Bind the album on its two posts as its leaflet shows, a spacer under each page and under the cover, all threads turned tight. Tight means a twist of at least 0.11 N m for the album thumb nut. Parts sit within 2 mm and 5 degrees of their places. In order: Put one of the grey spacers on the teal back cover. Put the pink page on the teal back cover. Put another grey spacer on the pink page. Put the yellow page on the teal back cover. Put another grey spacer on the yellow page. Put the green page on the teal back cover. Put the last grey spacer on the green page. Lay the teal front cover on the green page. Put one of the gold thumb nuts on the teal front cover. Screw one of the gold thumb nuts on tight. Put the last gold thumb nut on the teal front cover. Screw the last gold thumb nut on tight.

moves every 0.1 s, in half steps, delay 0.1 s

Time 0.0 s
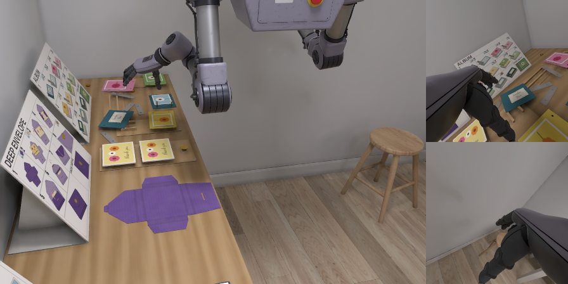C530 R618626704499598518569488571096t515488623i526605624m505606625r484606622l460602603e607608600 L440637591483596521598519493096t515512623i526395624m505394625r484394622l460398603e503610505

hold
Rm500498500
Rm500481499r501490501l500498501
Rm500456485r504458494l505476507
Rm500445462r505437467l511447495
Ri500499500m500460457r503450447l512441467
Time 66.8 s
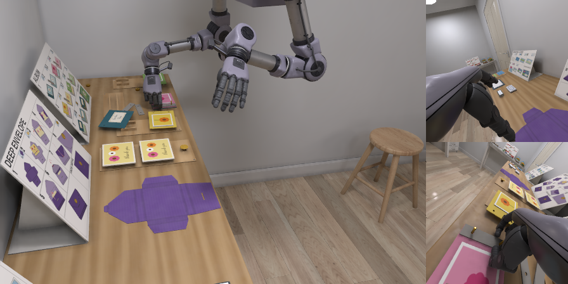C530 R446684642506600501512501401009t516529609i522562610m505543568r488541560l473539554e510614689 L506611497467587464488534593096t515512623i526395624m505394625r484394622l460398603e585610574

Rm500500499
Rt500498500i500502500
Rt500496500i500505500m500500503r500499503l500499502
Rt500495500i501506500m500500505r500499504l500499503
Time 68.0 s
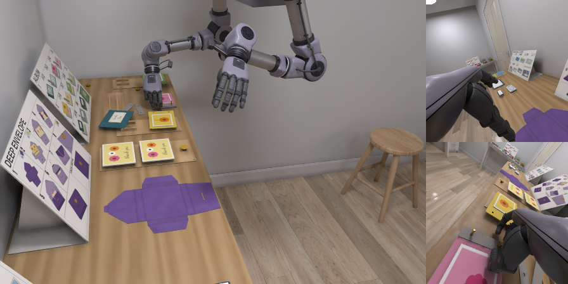C530 R446680642506600501512501401018t515523609i523569610m505544575r489540566l473538559e510613691 L506611497467587464488534593096t515512623i526395624m505394625r484394622l460398603e585610574

R498436501m500500499
R500444500
R502466499
hold
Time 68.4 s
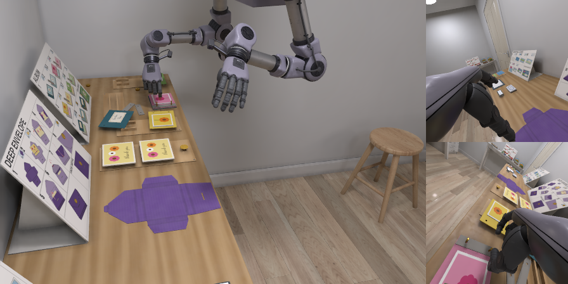C530 R446669642506600501512501401018t515523609i523569610m505544574r489540566l473538559e511612694 L506611497467587464488534593096t515512623i526395624m505394625r484394622l460398603e585610574

hold
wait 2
Rt500496505i501509504m500501505r500500502
Rt499479513i502526506m500513524r500500513l500499507
Rt499460511i504544503m500548539r499524540l499507529
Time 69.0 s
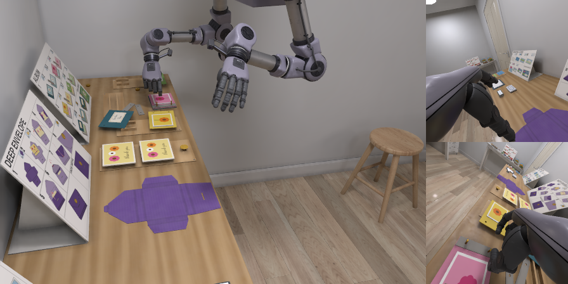C530 R446669642506600501512501401024t515521612i523575613m505544578r489540567l473537560e511612694 L506611497467587464488534593096t515512623i526395624m505394625r484394622l460398603e585610574

Rt500450496i505546493m500572528r494571542l492543544
Rt501460484i504535488m500568506r492588519l483584517
Rt501478486i502519491m500539494r495560497l484574494
Ri501508496m500520492r497528488
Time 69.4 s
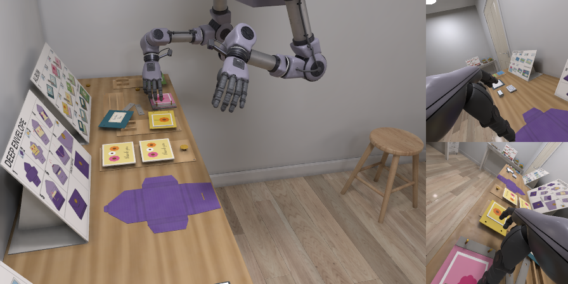C530 R446669642506600501512501401096t516478617i529628607m505620611r483617611l460602602e511612694 L506611497467587464488534593096t515512623i526395624m505394625r484394622l460398603e585610574

Rr499510494l498510489
Ri500500499
Rt500498497m500502499
Rl499503496
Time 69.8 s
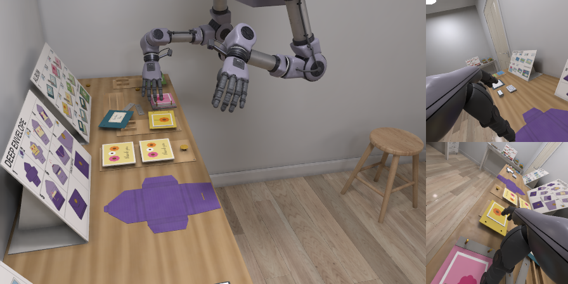C530 R446669642506600501512501401096t515463607i529632604m505633605r481633602l456621587e511612694 L506611497467587464488534593096t515512623i526395624m505394625r484394622l460398603e585610574

R500498503500498500500i500498502m500499502r500498502l501497503
R498488511499494506500t500503502i499495505m500495505r501495505l501494506
R496478525496488515500t500507505i499492508m500491508r501492507l501494506
R494478546497478527500t500508508i499490509m500490509r501490508l501495504
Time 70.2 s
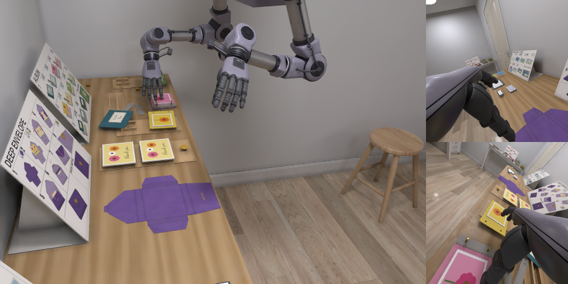C530 R445667644501600500516500401096t515465609i528627609m505628610r482628607l458613595e511611699 L506611496467587464488534593096t515512623i526395624m505394625r484394622l460398603e585610574

R489482564497468534500t500511508i499489508m500489508r501489508l501497503
R486486574501462533500t500507505i499494504m500494504r500495504
R483492580508460526500i499495504m500494504r500496503
R482498582514460512500i500496503r500497503
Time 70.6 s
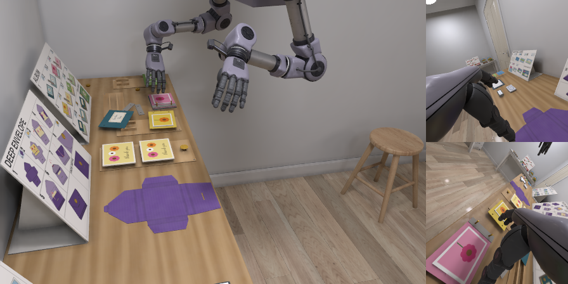C530 R442664658479598499540508409096t516475617i527618617m505618618r483619614l458610598e508601718 L506611497467587464488534593096t515512623i526395624m505394625r484394622l460398603e585610574

R478504584517458503500
R476508583518458495500t499501500
R478514579515462490500t499502500
R483518559510472490500t500502501i500498501m500498500
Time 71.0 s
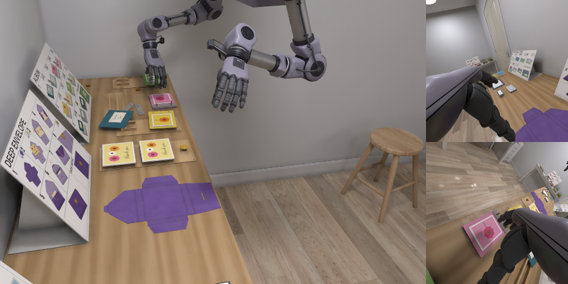C530 R437666675480598504565516425096t515477618i527614619m505616620r483616617l458610598e497594726 L506611497467587464488534593096t515512623i526395624m505394625r484394622l460398603e585610574

R491520536507482493500t500501500i500501500m500499500
R499514513t500501500i500501500
Rm500501500
R500500503501500502500
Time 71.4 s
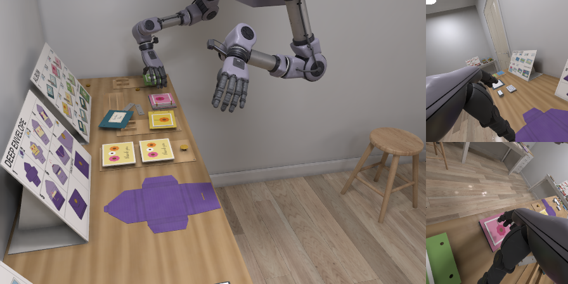C530 R436668680483598505571516431096t515479618i527615619m505615620r483616617l458610598e495595724 L506611497467587464488534593096t515512623i526395624m505394625r484394622l460398603e585610574

hold
hold
hold
B498502506
B495504516
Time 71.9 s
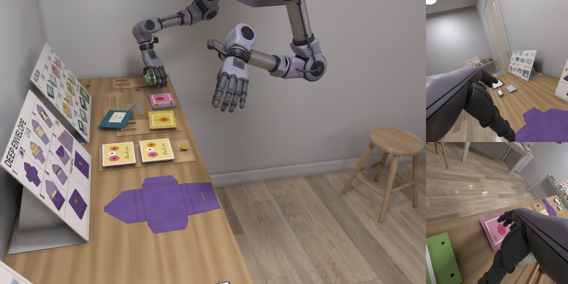C530 R436668680482598505571516432096t515479618i527615619m505615620r483616617l458610598e495595724 L506611497467587464488534593096t515512623i526395624m505394625r484394622l460398603e585610574

B491507530
B487509542
B484510552
B480512561
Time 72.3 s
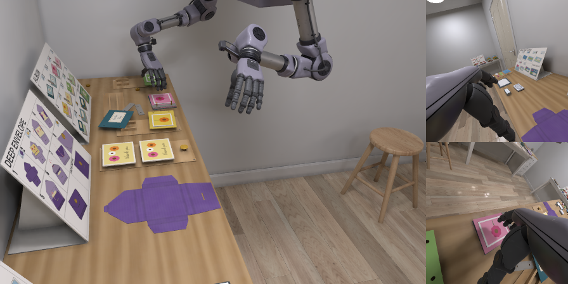C530 R436668670482598504577516438096t515479618i527615619m505615620r483616617l458610598e490595718 L523611493470587461480534592096t515512623i526395624m505394625r484394622l460398603e596610579

R500500500 B477514570
B475515576
B475516580
B474516582
